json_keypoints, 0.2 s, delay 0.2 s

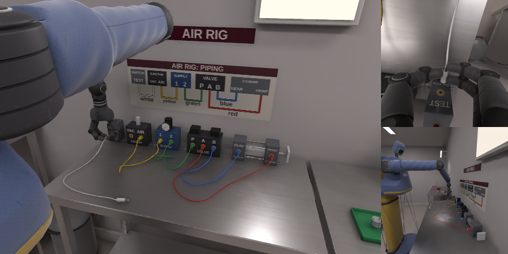R 817 141 46, 4 0 -100, -10 100 0, 5, tips 0 -14 158, 15 13 160, -15 14 161. Base. Camera -143 -530 636, 88 23 -43, 25 -97 1
{"arm": {"points": [812.7, 140.4, 165.8, 818.3, 128.0, 45.9, 815.9, 153.2, 45.9], "thumb": [0.0, -14.2, 157.8], "index": [15.2, 12.9, 160.2], "middle": [-15.2, 14.2, 160.8]}, "base": [0.0, 0.0, 0.000]}

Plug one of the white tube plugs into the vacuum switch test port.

{"arm": {"points": [826.6, 139.8, 166.0, 833.0, 129.7, 46.2, 830.8, 149.6, 46.1], "thumb": [0.0, -5.2, 152.8], "index": [15.2, 4.9, 156.2], "middle": [-15.2, 5.2, 155.8]}}
